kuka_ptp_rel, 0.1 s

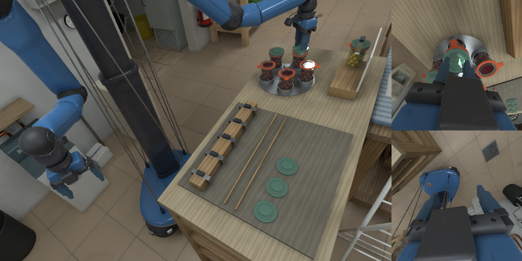R joints 17 -16 128 0 -112 -17, 315 -287 135, 0 0 -100, 0 -100 0, 94. L joints 74 34 64 0 -98 0, 230 748 139, 0 0 -100, 96 -27 0, 34. Torso joints 830. Base. Camera 871 -75 719, -65 23 -73, 51 84 -19

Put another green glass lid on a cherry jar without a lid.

L: PTP_REL {A1 0.01, A2 0.04, A3 -0.18, A4 0.01, A5 0.14, A6 -0.01}
L: GRIP(0.3)
